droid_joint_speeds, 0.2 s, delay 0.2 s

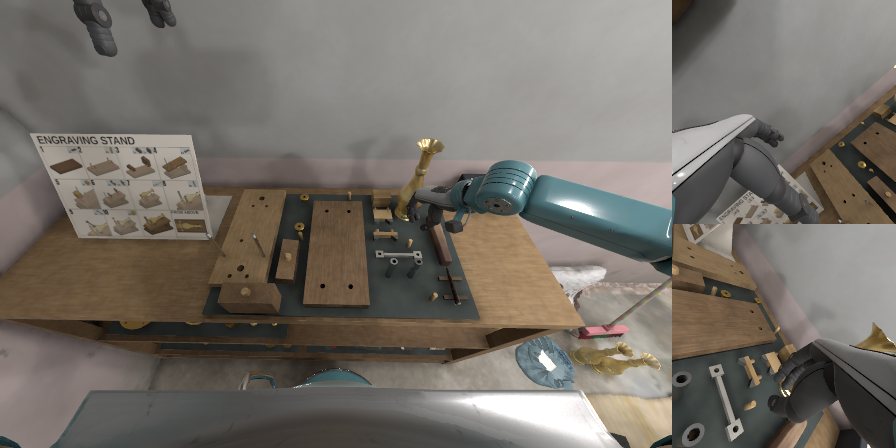R joints 67 59 -76 115 53 -55 35, 482 -212 134, 0 0 -100, 89 46 0, 18, tips 15 31 123, 24 63 125, 6 64 125. L joints 114 42 -55 103 81 -115 55, 450 217 520, 0 0 -100, -100 0 0, 96, tips 15 12 123, 21 -106 124, 4 -106 125. Torso joints 351. Base. Head 0 52. Camera 129 0 580, 61 0 -79, 0 -100 0

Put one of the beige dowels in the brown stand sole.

[-0.15, -0.06, -0.04, -0.13, -0.15, 0.15, 0.02, 0.76, 0.000, 0.000, 0.000, 0.000, 0.000, 0.000, 0.000, 0.000, 0.000, -0.01, 0.00, 0.00, 0.01, 0.00, 0.01, 0.00, 0.00, 0.000, 0.000, 0.000, 0.000, 0.000, 0.000, 0.000, 0.000, 0.000, 0.003, 0.000, 0.000, 0.00, 0.00, 0.00]
